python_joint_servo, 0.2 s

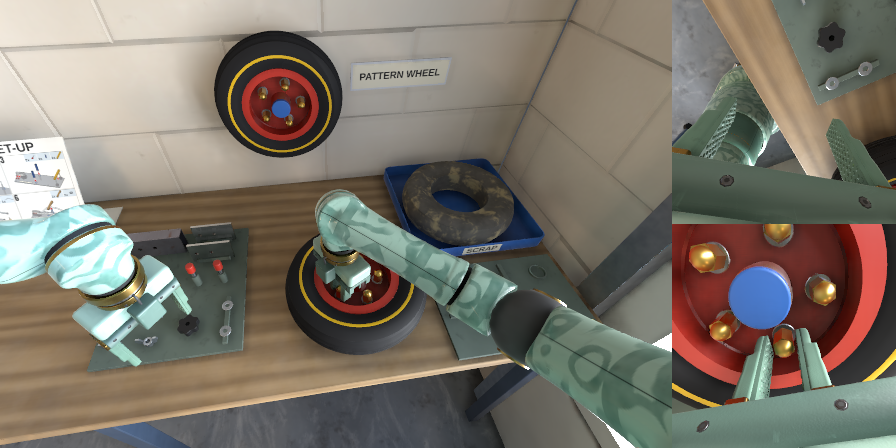R joints 43 11 -53 80 79 -122 152, 458 -74 102, 0 -1 -100, -88 -48 0, 24. L joints 95 50 -117 118 -123 79 98, 374 227 187, 0 0 -100, 77 -64 0, 87. Torso joints 456. Base. Head -9 47. Camera 111 -12 673, 67 -10 -73, -15 -99 0
right.servo_j([0.753, 0.185, -0.924, 1.394, 1.383, -2.130, 2.649])
right.gripper.move(0.024)
left.servo_j([1.662, 0.875, -2.047, 2.061, -2.150, 1.382, 1.706])
left.gripper.move(0.087)
torso.move(0.456)
base.move(0.000, 0.000, 0.000)
head.move(-0.151, 0.822)

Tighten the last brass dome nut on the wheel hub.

right.servo_j([0.767, 0.203, -0.958, 1.404, 1.396, -2.104, 2.273])
right.gripper.move(0.032)
head.move(-0.154, 0.821)
